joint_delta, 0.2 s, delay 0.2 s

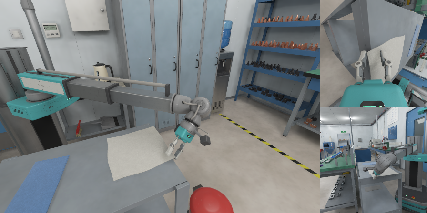R joints 2 240 269 -43 -108 31, 972 -160 912, -34 -64 -69, -50 -50 71, 30. Torso joints 547. Camera 1089 -545 1310, -34 82 -46, 93 37 -3

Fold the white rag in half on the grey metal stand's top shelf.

R500500500500500500470
